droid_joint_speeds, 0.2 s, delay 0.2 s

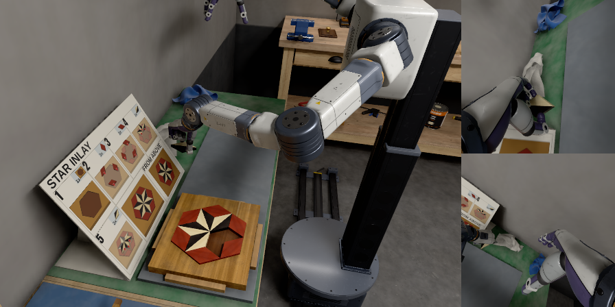R joints 112 8 -79 92 -105 99 -99, 517 69 443, 0 0 -100, 100 0 0, 96, tips 15 -12 123, 21 106 124, 4 106 125, -13 107 122, -28 104 102. L joints 56 51 -71 87 76 -42 -25, 613 242 61, 14 9 -99, -61 79 -1, 24, tips 17 -20 107, 17 -73 107, 7 -44 63, -10 -43 56, -22 -42 51. Torso joints 788. Camera 305 1139 711, 13 -80 -58, -98 -19 4

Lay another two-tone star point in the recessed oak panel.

[-0.01, 0.02, 0.00, 0.00, 0.00, -0.01, -0.01, 0.00, 0.000, 0.000, 0.000, 0.000, 0.000, 0.000, 0.000, 0.000, 0.000, 0.000, 0.000, 0.000, 0.000, 0.000, 0.000, -0.30, 0.58, 0.16, 0.18, 0.66, 0.15, -0.75, 0.91, 0.000, 0.000, 0.000, 0.000, 0.000, 0.000, 0.000, 0.000, 0.000, 0.000, 0.000, 0.000, 0.000, 0.000, 0.000, 0.000]
